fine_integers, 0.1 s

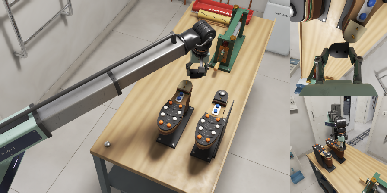R 815 601 234, -1 8 -100, -99 -13 0, 58. Base. Camera 740 -410 1210, -10 65 -75, 99 13 -1
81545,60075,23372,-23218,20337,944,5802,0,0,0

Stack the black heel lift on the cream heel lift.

80397,58806,24172,-26706,15710,1086,4857,-13,8,-1
